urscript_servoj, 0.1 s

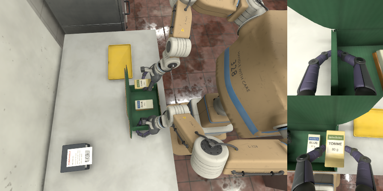R joints 107 9 -112 101 -68 -16 -89, 474 -115 111, 47 1 -88, 2 -100 0, 47, tips 0 -32 146, 0 32 146. L joints 93 2 -125 89 -55 -40 -91, 523 112 23, 68 3 -73, 3 -100 -1, 4, tips 0 11 144, 0 -9 146. Torso joints 551. Base. Camera 510 262 867, -3 -38 -93, -100 7 1
servoj([1.8687, 0.1577, -1.9603, 1.7673, -1.1877, -0.2782, -1.5614]) # right
rq_move(160) # right
set_thumb([0.000, -0.032, 0.146]) # right
set_index([0.000, 0.032, 0.146]) # right
servoj([1.6196, 0.0366, -2.1793, 1.5584, -0.9559, -0.7059, -1.5966]) # left
rq_move(248) # left
set_thumb([0.000, 0.011, 0.144]) # left
set_index([0.000, -0.009, 0.146]) # left
set_torso([0.551])
set_base([0.000, 0.000, 0.0000])

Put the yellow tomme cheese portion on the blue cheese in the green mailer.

servoj([1.8460, -0.0145, -1.9523, 1.6185, -1.1955, -0.2474, -1.5269]) # right
rq_move(191) # right
set_thumb([0.000, -0.021, 0.144]) # right
set_index([0.000, 0.017, 0.143]) # right
servoj([1.6185, 0.0374, -2.1813, 1.5589, -0.9532, -0.7094, -1.5975]) # left
rq_move(255) # left
set_thumb([0.000, 0.000, 0.139]) # left
set_index([0.000, 0.008, 0.138]) # left
set_base([0.000, 0.000, 0.0001])
